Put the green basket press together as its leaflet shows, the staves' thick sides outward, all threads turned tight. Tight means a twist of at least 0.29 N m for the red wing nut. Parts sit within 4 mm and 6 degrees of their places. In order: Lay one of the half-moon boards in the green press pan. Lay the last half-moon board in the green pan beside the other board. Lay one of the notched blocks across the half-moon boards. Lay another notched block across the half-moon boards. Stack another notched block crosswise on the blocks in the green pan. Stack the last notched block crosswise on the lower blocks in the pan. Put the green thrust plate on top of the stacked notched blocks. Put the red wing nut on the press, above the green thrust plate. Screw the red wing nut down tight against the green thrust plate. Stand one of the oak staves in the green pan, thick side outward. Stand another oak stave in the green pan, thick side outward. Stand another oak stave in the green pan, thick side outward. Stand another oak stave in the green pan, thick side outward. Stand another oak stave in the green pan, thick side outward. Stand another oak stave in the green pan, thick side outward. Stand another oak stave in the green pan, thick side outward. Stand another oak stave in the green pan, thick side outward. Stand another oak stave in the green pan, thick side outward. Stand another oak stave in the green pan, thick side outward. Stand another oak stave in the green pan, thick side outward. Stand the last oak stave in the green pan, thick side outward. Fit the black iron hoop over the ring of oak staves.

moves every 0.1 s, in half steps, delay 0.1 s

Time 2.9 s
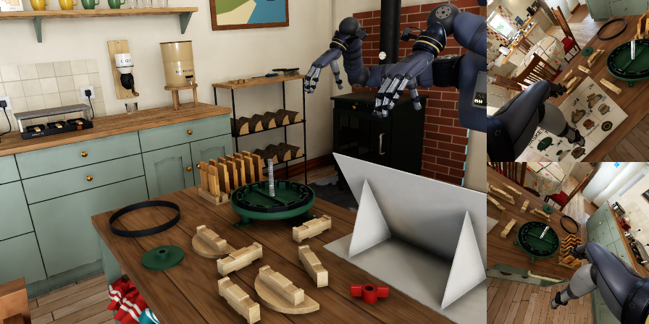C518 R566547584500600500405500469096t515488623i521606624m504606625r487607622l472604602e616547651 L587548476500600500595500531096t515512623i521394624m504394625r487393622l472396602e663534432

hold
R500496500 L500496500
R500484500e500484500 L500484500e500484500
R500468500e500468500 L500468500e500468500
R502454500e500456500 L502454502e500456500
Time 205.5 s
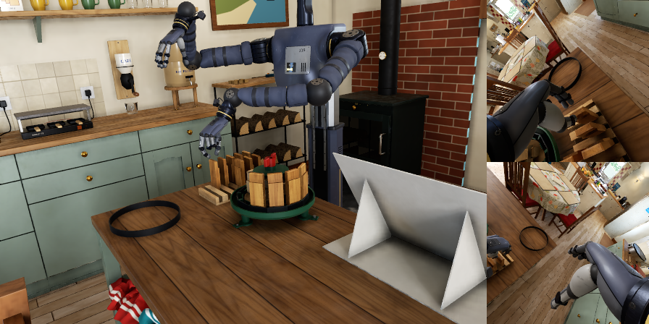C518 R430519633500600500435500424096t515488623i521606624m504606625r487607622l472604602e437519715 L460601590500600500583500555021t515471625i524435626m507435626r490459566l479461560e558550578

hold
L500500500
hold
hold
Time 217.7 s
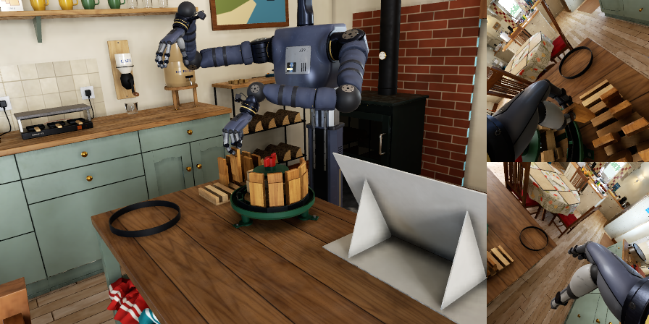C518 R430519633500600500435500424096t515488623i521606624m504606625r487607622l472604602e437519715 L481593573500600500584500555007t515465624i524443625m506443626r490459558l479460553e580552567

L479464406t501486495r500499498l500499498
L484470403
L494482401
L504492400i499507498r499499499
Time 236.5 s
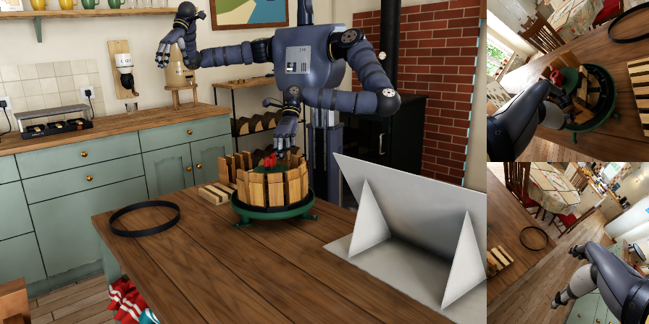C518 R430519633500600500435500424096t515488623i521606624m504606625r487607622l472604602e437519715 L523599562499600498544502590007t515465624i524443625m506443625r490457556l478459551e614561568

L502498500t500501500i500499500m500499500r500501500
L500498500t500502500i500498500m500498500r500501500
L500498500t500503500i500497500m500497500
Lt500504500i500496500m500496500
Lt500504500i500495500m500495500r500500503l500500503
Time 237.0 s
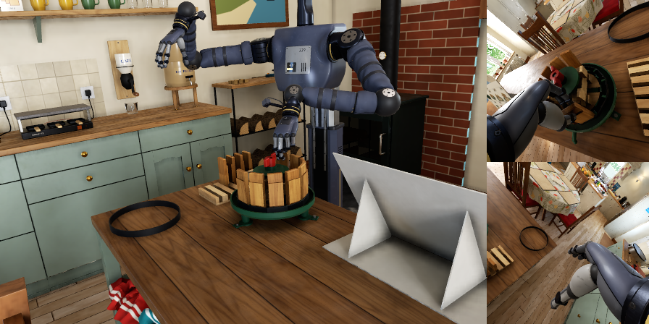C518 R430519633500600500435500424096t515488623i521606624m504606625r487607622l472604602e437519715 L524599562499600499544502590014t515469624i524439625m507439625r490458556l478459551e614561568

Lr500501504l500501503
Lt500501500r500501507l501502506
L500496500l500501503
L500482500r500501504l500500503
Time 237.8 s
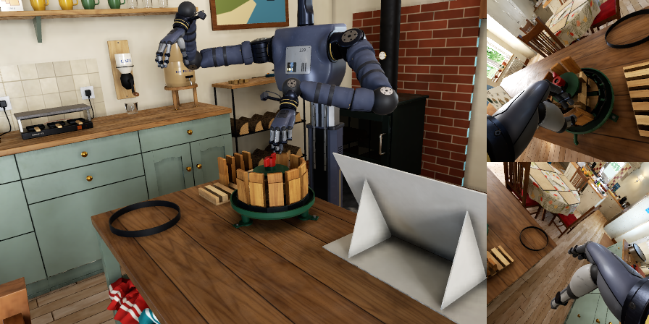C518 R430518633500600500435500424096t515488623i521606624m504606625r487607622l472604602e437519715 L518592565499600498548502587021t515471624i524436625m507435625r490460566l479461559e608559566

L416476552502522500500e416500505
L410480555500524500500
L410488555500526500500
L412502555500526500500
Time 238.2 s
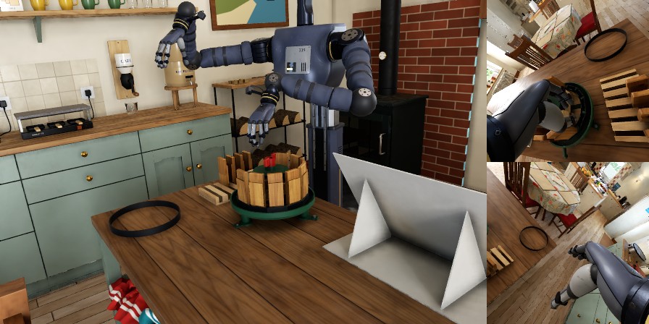C518 R430519633500600500435500424096t515488623i521606624m504606625r487607622l472604602e437519715 L499588576500600499563501578021t515471624i524436625m507435625r490460566l479460559e589559568

L412514555500526502500
L412524553500524502500e432500527
L416532552502524500500
L420536551502524500500
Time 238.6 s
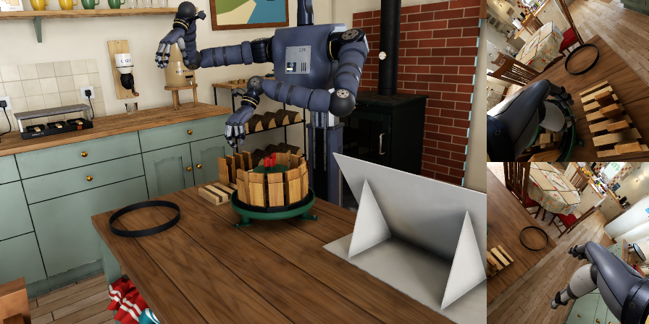C518 R430519633500600500435500424096t515488623i521606624m504606625r487607622l472604602e437519715 L480593587501600500576500565021t515471624i524436625m507435625r490460566l479460559e573559574

L425536546500522502500
L447536532500516502500
L473534517500508502500
L491522506
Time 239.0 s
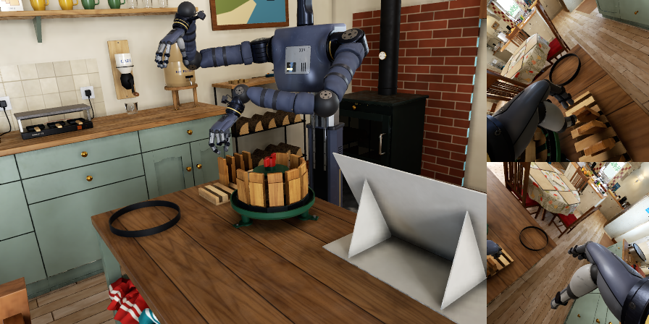C518 R429519634500600500435500424096t515488623i521606624m504606625r487607622l472604602e437519715 L468600595501600500583499555021t515471624i524436625m507435625r490460566l479460559e565561580

L500510500
hold
hold
hold
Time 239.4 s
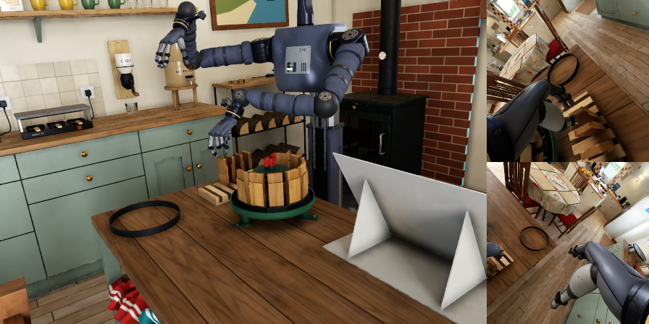C518 R430518633500600500435500424096t515488623i521606624m504606625r487607622l472604602e437519715 L468602595500600500583500555021t515471624i524436625m507435625r490460566l479460559e565561581

L500516502
L502532502
L502536500
L500528498e504506501
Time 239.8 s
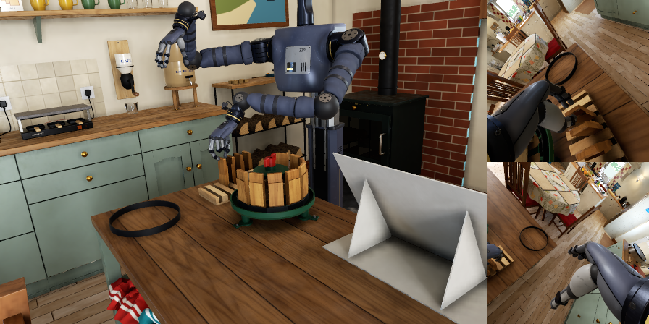C518 R430519633500600500435500424096t515488623i521606624m504606625r487607622l472604602e437519715 L468607595500600500583500555021t515471624i524436625m507435625r490460566l479460559e566564582

L500518500e502500500
hold
hold
hold
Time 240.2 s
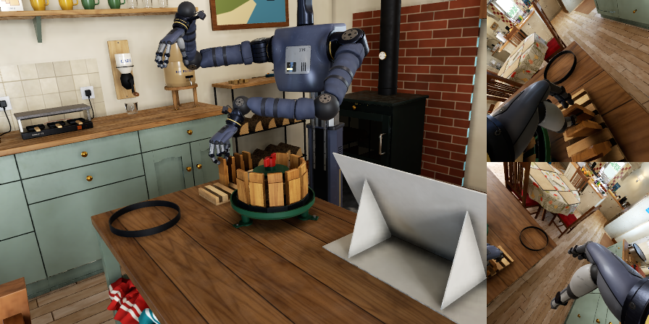C518 R430519633500600500435500424096t515488623i521606624m504606625r487607622l472604602e437519715 L468609595500600500583500555021t515471624i524436625m507435625r490460566l479460559e566564582

L502500500t500495500i500504500m500505500
L502502500i500505500
L502504502t500495500i500505500m500506500
L502504502t500495500i500505500m500506500
Lt500495500i500505500m500506500
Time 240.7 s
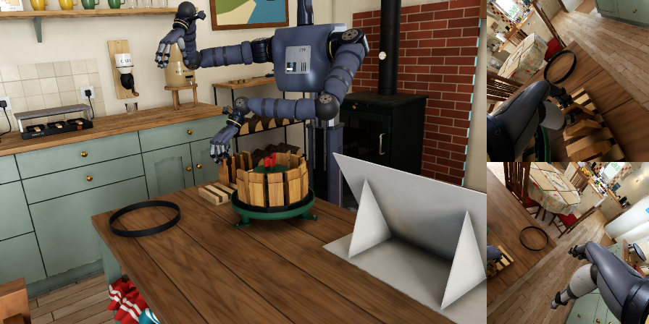C518 R430519633500600500435500424096t515488623i521606624m504606625r487607622l472604602e437519715 L469610595500600500583500555010t515466625i524441626m507442626r490460566l479460559e566564582

Lt500500499i499506500m500501500
Lt500493498i499502499m499503498
Lt501487496i499503498m499505497r500500497l500500498
L500498500t502482494i499505497m499507496
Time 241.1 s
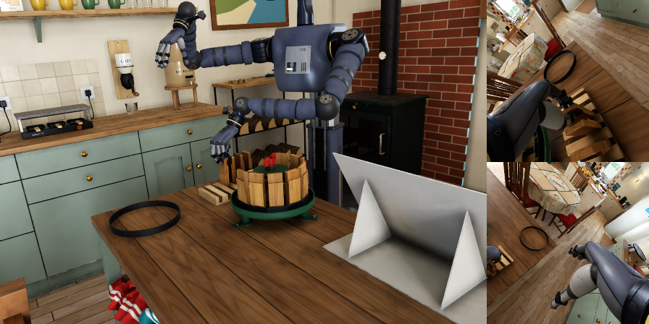C518 R430519633500600500435500424096t515488623i521606624m504606625r487607622l472604602e437519715 L469610595500600500583500555008t515466625i524443626m506443626r490460565l479460559e566564582

L500476500r500500497l501500497
L500454498i498508498m500508497r500500497
L501446484498492500500t501485495i498508497l501500498
L504450467500482500500r500500497l500500498
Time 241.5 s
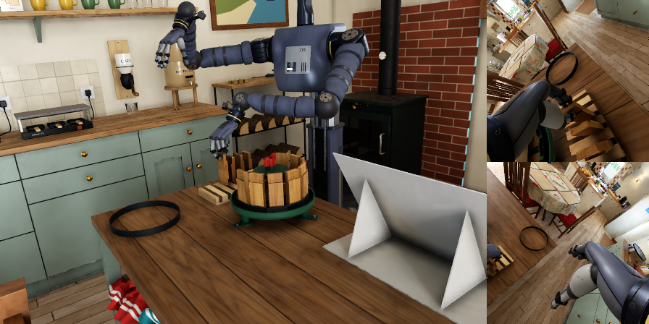C518 R430519633500600500435500424096t515488623i521606624m504606625r487607622l472604602e437519715 L469602594500600500582500557007t515465624i524442626m507443626r490460561l479460556e566562581

L505456450500472500500
L510464441500466500500m499508496r500500497l500500498
L520466440500464500500
L530468444500464500500r500499498l500499498e509486482
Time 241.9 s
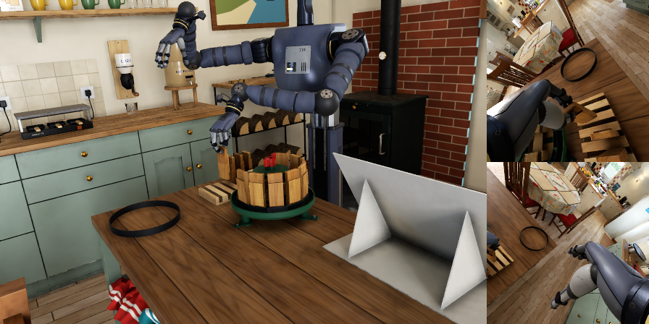C518 R430519633500600500435500424096t515488623i521606624m504606625r487607622l472604602e437519715 L471594582500600500567500574007t515465624i524443625m507443626r491460558l479460553e566559578

L543472447500464500500e517490481
L550472452500462500500e521494482
L558476459500462498500r499499499l500499499
L560478463500464498500
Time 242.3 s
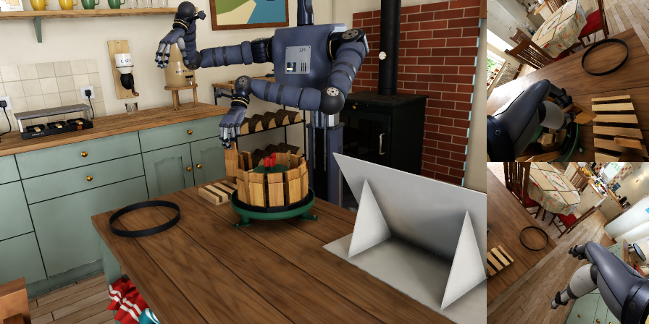C518 R430519633500600500435500424096t515488623i521606624m504606625r487607622l472604602e437519715 L482588572499600500544500590007t515465624i524443625m507443626r490459557l479459552e570557575

L566486470500464498500
L569490477500464500500r500499499
L572496483500464500500
L572498485500464498500
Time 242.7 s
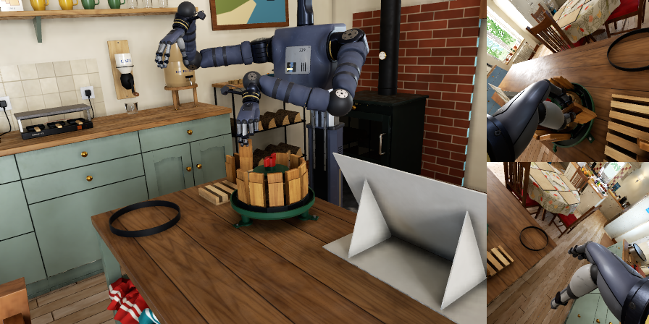C518 R430519633500600500435500424096t515488623i521606624m504606625r487607622l472604602e437519715 L496586567499600500518500598007t515465624i524443625m507443626r490458556l478458551e577560573

L569502488502466498500e533492482
L561504489502470500500e535456457
L543514492500478498500e526460465
L524522496500488498500e514490489
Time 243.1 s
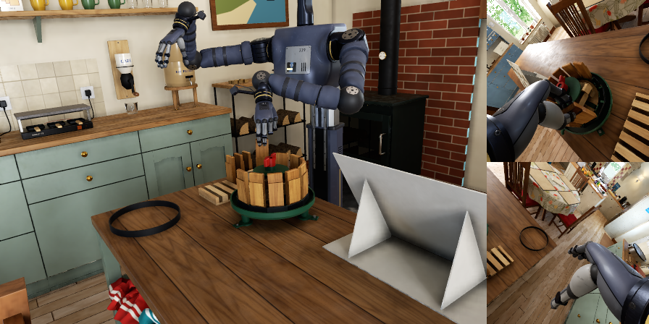C518 R430519633500600500435500424096t515488623i521606624m504606625r487607622l472604602e437519715 L509587564499600500496500600007t515465624i524443625m507443626r490458556l478458551e584555567

L508518501e506504501
L502510502
hold
hold
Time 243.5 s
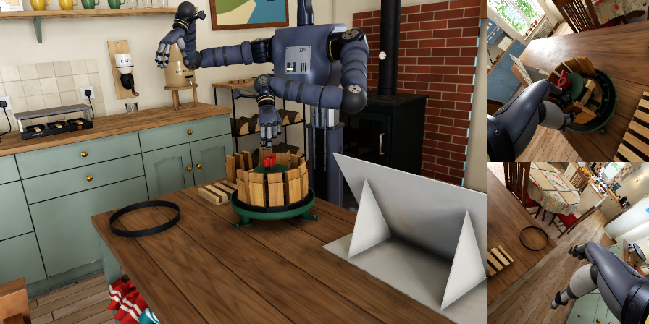C518 R430519633500600500435500424096t515488623i521606624m504606625r487607622l472604602e437519715 L510590564499600500495500600007t515465624i524443625m507443626r490458556l478458551e585556567

hold
L500506498502502498500
L500514498501506496500
L500520498499506496500
L500520498500504498500
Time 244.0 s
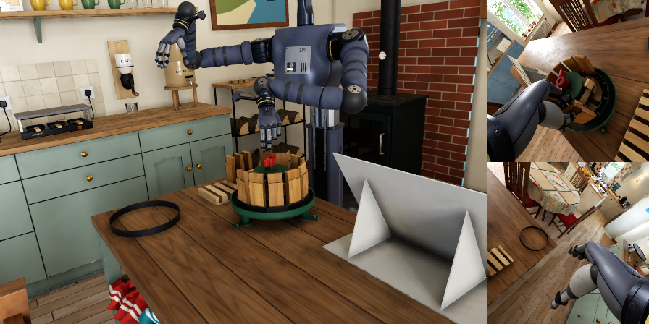C518 R430519633500600500435500424096t515488623i521606624m504606625r487607622l472604602e437519715 L510592564502600500498500600007t515465624i524443625m507443626r490458556l478458551e586556567

L500522502
L501524504498500500500t500486496m499508496r500499500
L499526506494500499500
L499524506494500499500
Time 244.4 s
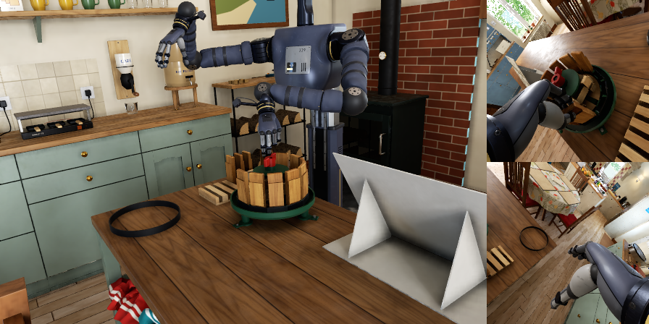C518 R430518633500600500435500424096t515488623i521606624m504606625r487607622l472604602e437519715 L510598564502600499498502600007t515465625i524443625m506443626r490457556l478458551e586558569

L499514506
L500504502
hold
hold
L500500500t500492498i499503499m500504498
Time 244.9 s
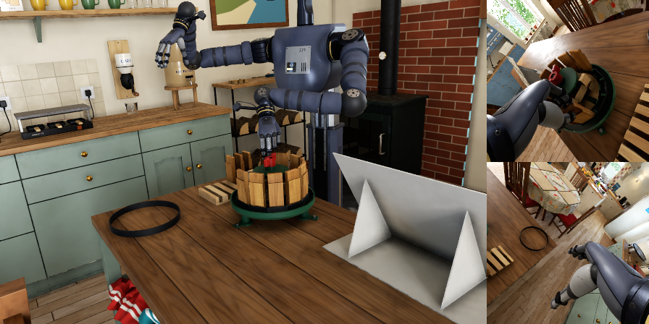C518 R430518633500600500435500424096t515488623i521606624m504606625r487607622l472604602e437519715 L510599565502600497498503600007t515465625i524443625m506443626r490457556l478458551e586559569

L500498500t500499500i500500501m500501500
L500496500t500501500i500498500m500499500
Lt500503500i500497500m500497500
Lt500504499i500496499m500496499
L500498500t500505500i500495500m500493500r500501502l500501501
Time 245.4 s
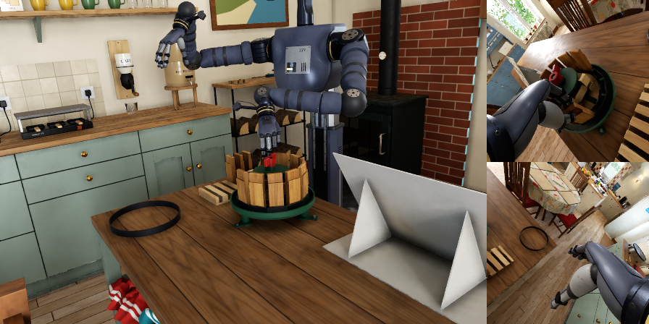C518 R430519633500600500435500424096t515488623i521606624m504606625r487607622l472604602e437519715 L510599565503600497498503600012t514468625i524440626m506441626r490457556l478458551e586559569

Lm500495500r500500504l500501504
Lt500502500r500501504l500501503
Li500499500l501502503
L500496500t501499500r500503504l501501504
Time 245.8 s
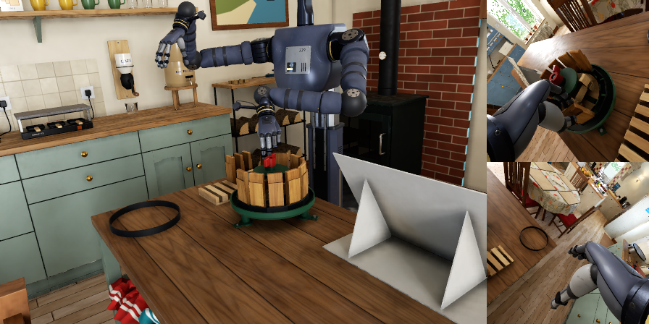C518 R430519633500600500435500424096t515488623i521606624m504606625r487607622l472604602e437519715 L510599565503600497498503600021t514472625i524436625m506435626r490458560l478460555e586559569

L500480500500502500500r500502504l501501504
L497462505500504500500
L485462517500512500500r500500502l500500502e486480492
L471472532500524500500r500500502e481482495
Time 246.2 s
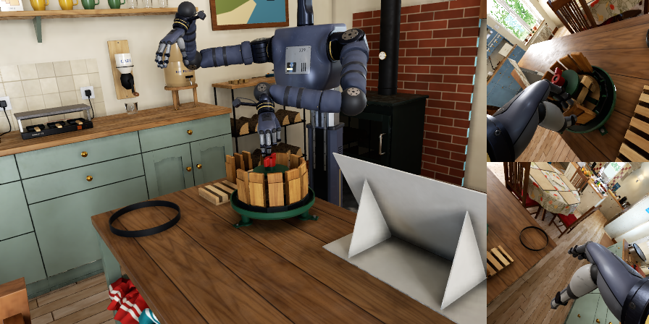C518 R430518633500600500435500424096t515488623i521606624m504606625r487607622l472604602e437519715 L509594566502600497501503600020t515471625i524436625m506435626r490460564l479461559e584557568

L461478542500532500500e478488500
L456480547502536502500e476490502
L454480549502538502500e474488503
L454484549502540502500e474488503
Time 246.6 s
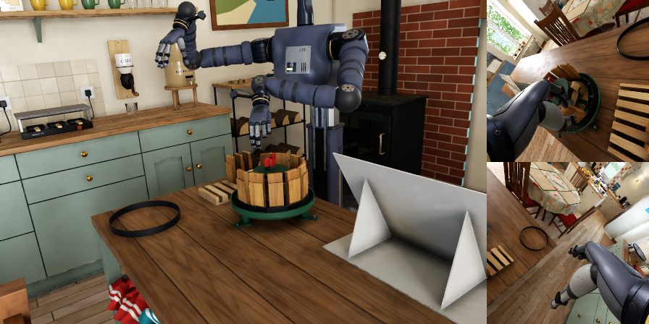C518 R430519633500600500435500424096t515488623i521606624m504606625r487607622l472604602e437519715 L501589575501600498525502597020t515471625i524436625m506435626r490460566l479461560e579554568

L456494549502540502500e476490504
L458506548502538500500
L458514546502538500500
L457520544502538502500
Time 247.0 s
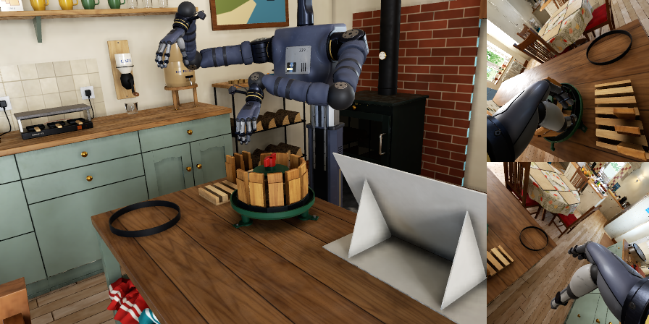C518 R430518633500600500435500424096t515488623i521606624m504606625r487607622l472604602e437519715 L491588585501600498551501586020t515471625i524436625m506435626r490460566l479461560e574553570

L457526544502538502500
L457530544502538502500
L459532544502536502500
L463532541502534502500e484502511
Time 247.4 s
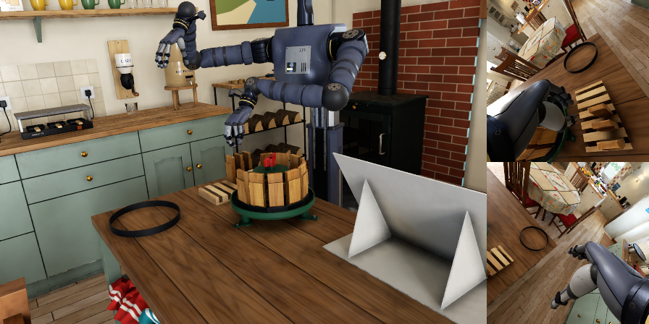C518 R430519633500600500435500424096t515488623i521606624m504606625r487607622l472604602e437519715 L481594594500600500574500568020t515471625i524436625m506435626r490460566l479461560e570555573

L475534529500524500500
L485532517500514500500
L495522507
L500510500500502502500
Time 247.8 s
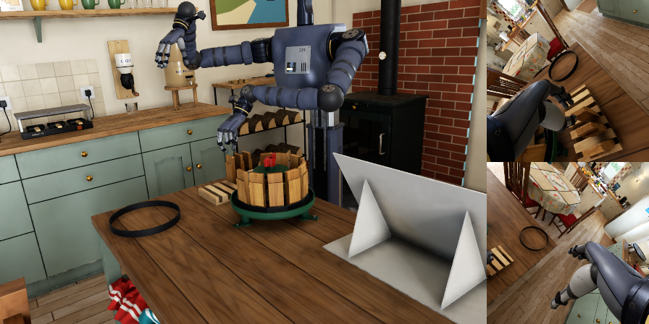C518 R430519633500600500435500424096t515488623i521606624m504606625r487607622l472604602e437519715 L476601600501600500583499555020t515471625i524436625m506435626r490460566l479461560e568556575

hold
L500500500
hold
hold
L500514500
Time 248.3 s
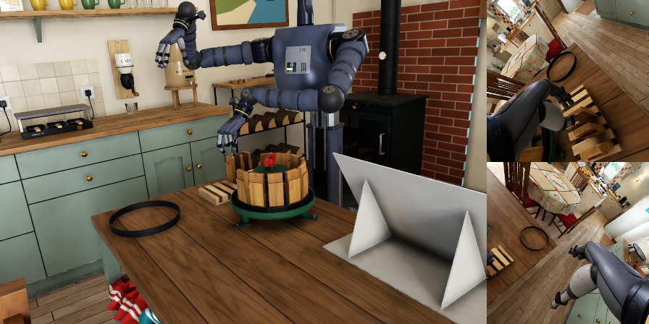C518 R430519633500600500435500424096t515488623i521606624m504606625r487607622l472604602e437519715 L476602600500600500584500555020t515471625i524436625m506435626r490460566l479461560e568556575

L500530500
L502534500
L502530500
L500518500
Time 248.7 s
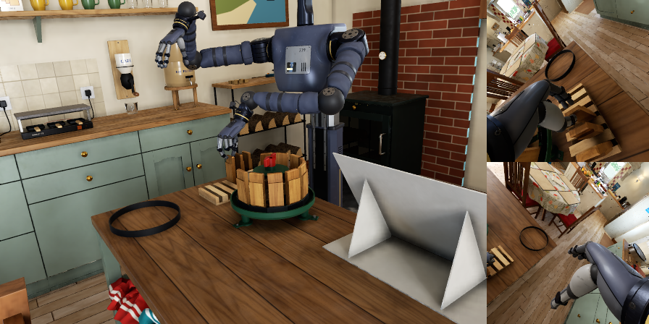C518 R430519633500600500435500424096t515488623i521606624m504606625r487607622l472604602e437519715 L476607600500600500583500555020t515471625i524436625m506435626r490460566l479461560e569559576

hold
hold
hold
L502502502t500494500i500505500m500506500
hold
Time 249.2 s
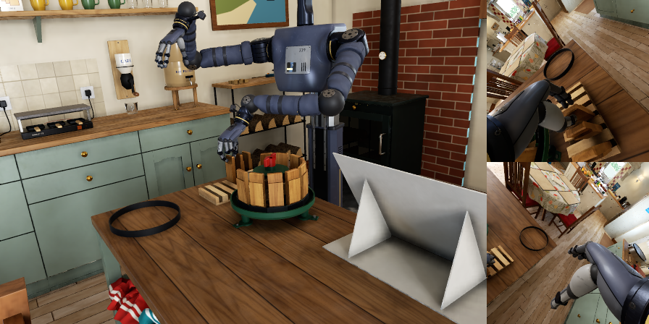C518 R430519633500600500435500424096t515488623i521606624m504606625r487607622l472604602e437519715 L476609600500600500583500555020t515471625i524436625m506435626r490460566l479461560e569559576

L502504502t500494500i500505500m500506500
Lt500494500i500506500m500506500
L502502500t500499500m500501500
Lt500496498i500502499m500502498
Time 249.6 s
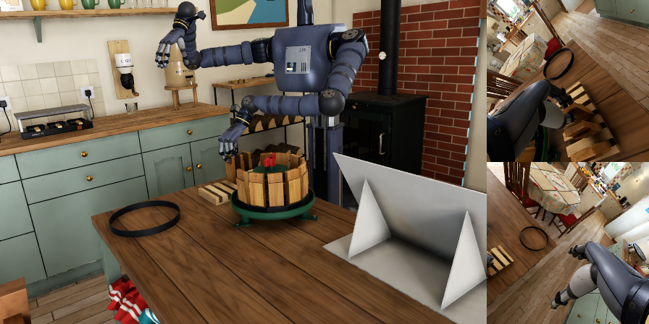C518 R430518633500600500435500424096t515488623i521606624m504606625r487607622l472604602e437519715 L476609600500600500584500555009t515466626i524442626m506442626r490460566l479461560e569559576

Lt501489496i499503498m500504497r500500499l500500499
Lt501484495i499504498m500507497r500500497l501500497
L500496500t501483494i498507497
L500476500m499507497r500500497
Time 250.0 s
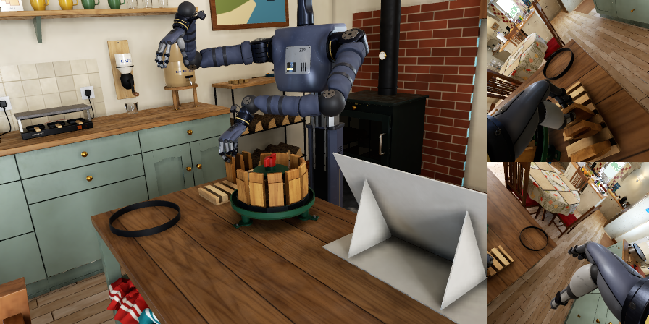C518 R430519633500600500435500424096t515488623i521606624m504606625r487607622l472604602e437519715 L476610600500600500583500555007t515464624i524442625m507442625r490460564l479461558e570559576

L501454496t501485495m499508497r500500497l501500497
L502444479500506500500e506468475
L506446454500512500500r500500497e518460464
L509452425500518500500r500500497l500500498e535458457
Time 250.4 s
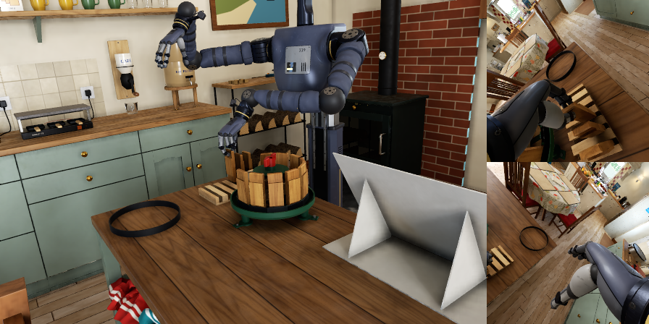C518 R430519634500600500435500424096t515488623i521606624m504606625r487607622l472604602e437519715 L477600597500600500585500553007t515464624i523442625m506442626r491460561l480461555e571554572

L511462404502524500500e547460455
L511468394502526500500e549460459
L513472392500526500500i499507498r499499498l500499498e547462465
L513476392500524502500e542466472
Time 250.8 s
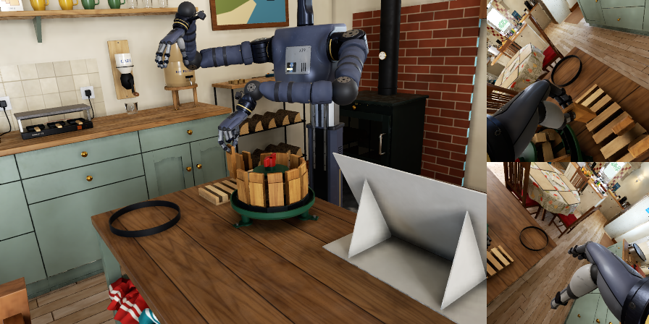C518 R430518633500600500435500424096t515488623i521606624m504606625r487607622l472604602e437519715 L479593577500600500593499537007t515464624i523442625m506442626r491460558l479461553e581545563

L513480392500524502500
L511480392500526500500r500498499l500499499
L511482392498526500500
L512486398498524500500
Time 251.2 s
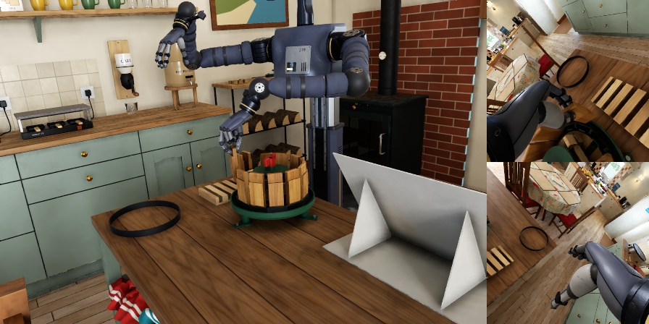C518 R430518633500600500435500424096t515488623i521606624m504606625r487607622l472604602e437519715 L482588554500600500598500519007t515464624i523442625m506442626r490459556l479459551e586539560

L512490408500520500500
L507502440500514502500
L504516469498508502500
L502518489
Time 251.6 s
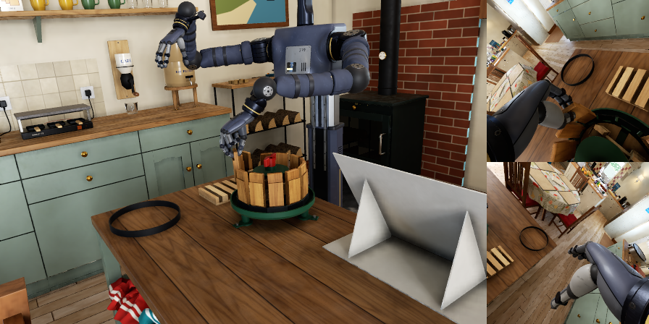C518 R430519633500600500435500424096t515488623i521606624m504606625r487607622l472604602e437519715 L484588537499600501600501507007t515464624i523442625m506442626r490458556l478459551e585539560

L500508498
hold
hold
hold
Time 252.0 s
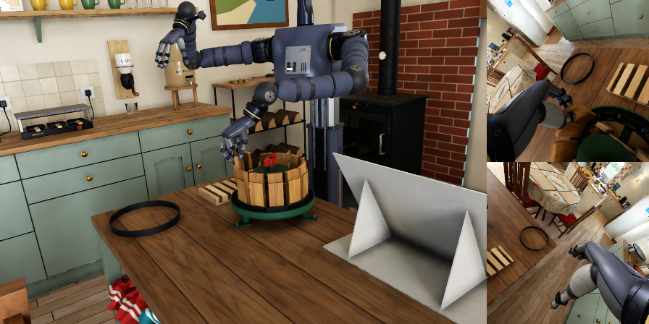C518 R430519633500600500435500424096t515488623i521606624m504606625r487607622l472604602e437519715 L484590537499600500600501506007t515464624i523442625m506442626r490458556l478459551e584539560

L500508502498502498500
L501518504496504499500
L501522504498504500500
L500520502
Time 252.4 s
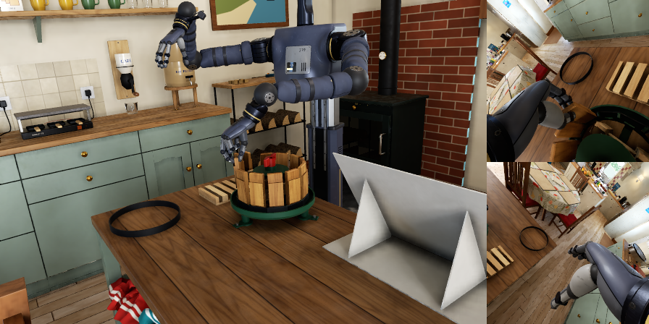C518 R430519633500600500435500424096t515488623i521606624m504606625r487607622l472604602e437519715 L484592537500600498600500504007t515464624i523442625m506442626r490458556l478459551e584541561

L502520500500500502500
L504522499499500504500
L506524501499500504500
L506522501
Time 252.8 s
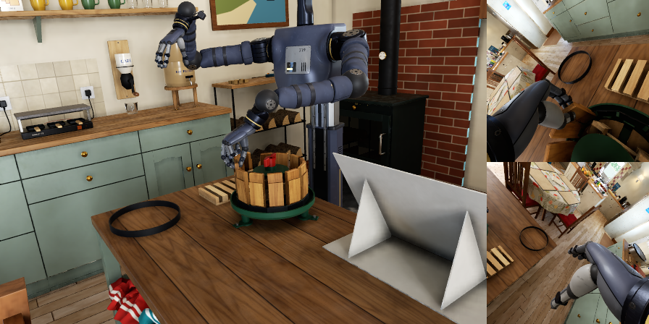C518 R430519633500600500435500424096t515488623i521606624m504606625r487607622l472604602e437519715 L485597537498600498600502504007t515464624i523442625m506442626r490458556l478459551e585544561

L504512501500500502500
hold
hold
L500502500
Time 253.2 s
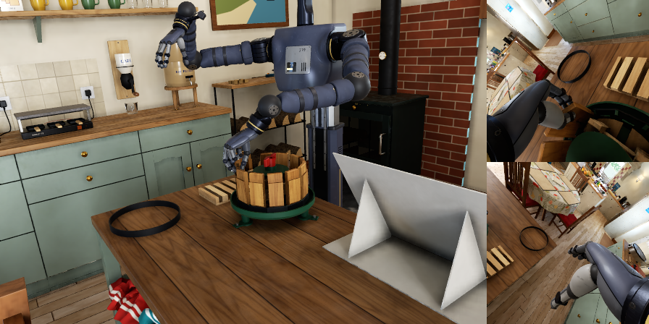C518 R430519633500600500435500424096t515488623i521606624m504606625r487607622l472604602e437519715 L485599537496600498600504504007t515464624i523442625m506442626r490458556l478459551e586545562

Lt501489497i499506498m500506497r500499500l500499500
L500500500t500496499i500502499m500502499l500499500
L500498500t500501500i500499500m500499500r500501500l500501500
Lt500502500i500497500m500498500r500501500l500501500
L500496500t500503500i500496500m500497500
